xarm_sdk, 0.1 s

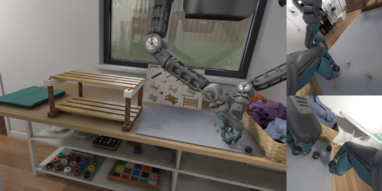R 287 111 49, 0 1 -100, 39 92 1, 11, tips 15 28 124, 15 64 126, 6 44 64, -10 42 57. L 166 141 41, 0 0 -100, -89 45 0, 10, tips 15 -29 124, 15 -65 125, 6 -44 64, -10 -42 57. Base. Camera 986 -157 426, -94 -17 -31, -20 98 8
right.set_servo_cartesian([287.3, 110.8, 48.7, 179.7, -0.2, 157.2])
right.set_gripper_position(101)
right.move_thumb(15.1, 27.8, 124.4)
right.move_index(15.3, 63.9, 125.6)
right.move_middle(6.1, 44.5, 63.7)
right.move_ring(-9.9, 42.2, 56.5)
left.set_servo_cartesian([165.8, 141.3, 40.8, -179.8, -0.2, -117.1])
left.set_gripper_position(85)
left.move_thumb(14.6, -29.4, 124.3)
left.move_index(15.5, -64.5, 125.2)
left.move_middle(6.2, -43.5, 64.0)
left.move_ring(-9.9, -42.0, 56.8)
base.move(0.0, 0.0, 0.0)

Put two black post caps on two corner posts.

right.set_servo_cartesian([285.2, 61.7, 78.1, 179.7, -0.2, 154.4])
right.set_gripper_position(0)
right.move_thumb(15.8, 35.2, 123.3)
right.move_index(15.6, 57.4, 123.7)
right.move_middle(6.1, 44.9, 64.3)
right.move_ring(-9.9, 42.5, 56.2)
left.set_servo_cartesian([177.1, 145.3, 70.4, -179.8, -0.1, -119.1])
left.set_gripper_position(0)
left.move_thumb(15.8, -40.3, 121.7)
left.move_index(16.6, -54.0, 122.2)
left.move_middle(6.1, -44.4, 63.0)
left.move_ring(-9.9, -42.8, 56.3)
base.move(0.0, -0.2, 0.0)
